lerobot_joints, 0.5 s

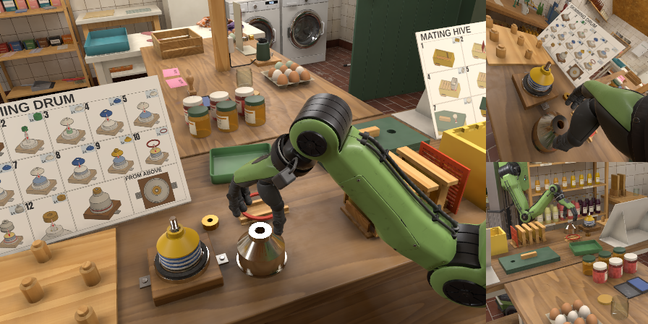R joints 20 10 119 -104 16, 525 -225 963, 0 0 -100, 96 -28 0, 70, tips 15 5 125, 21 90 126, 4 89 126, -13 90 122. Torso joints 725. Base. Camera 333 196 1362, 38 -76 -52, -91 -41 -7
{"j1.pos": 20.2, "j2.pos": 10.1, "j3.pos": 119.1, "j4.pos": -103.7, "j5.pos": 15.8, "grip.pos": 73, "thumb_x.pos": 15.3, "thumb_y.pos": 4.5, "thumb_z.pos": 124.5, "index_x.pos": 21.4, "index_y.pos": 89.8, "index_z.pos": 125.7, "middle_x.pos": 3.6, "middle_y.pos": 89.4, "middle_z.pos": 125.9, "ring_x.pos": -12.6, "ring_y.pos": 90.2, "ring_z.pos": 121.8, "t1.pos": 725.1, "forward.pos": 0.0, "left.pos": 0.0, "turn_left.pos": 0.0}

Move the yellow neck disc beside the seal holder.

{"j1.pos": 36.0, "j2.pos": 3.1, "j3.pos": 105.8, "j4.pos": -104.9, "j5.pos": 4.1, "grip.pos": 100, "thumb_x.pos": 15.3, "thumb_y.pos": -12.5, "thumb_z.pos": 123.4, "index_x.pos": 21.5, "index_y.pos": 106.0, "index_z.pos": 123.6, "middle_x.pos": 3.7, "middle_y.pos": 106.3, "middle_z.pos": 125.8, "ring_x.pos": -12.6, "ring_y.pos": 107.0, "ring_z.pos": 121.7, "t1.pos": 725.0, "forward.pos": -0.2, "left.pos": 0.0, "turn_left.pos": 0.0}
